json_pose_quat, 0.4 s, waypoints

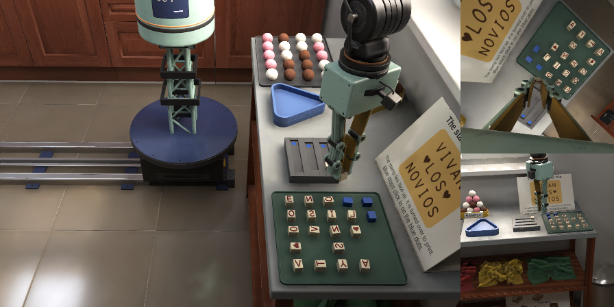R 896 439 85, 6 0 -100, 50 -87 3, 19. Base. Camera 1583 189 751, -73 1 -68, 0 100 1
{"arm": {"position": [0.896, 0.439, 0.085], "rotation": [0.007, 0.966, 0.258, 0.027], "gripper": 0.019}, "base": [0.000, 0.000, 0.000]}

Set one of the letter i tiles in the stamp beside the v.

{"arm": {"position": [0.821, 0.433, 0.077], "rotation": [0.013, 1.000, 0.020, 0.010], "gripper": 0.010}}
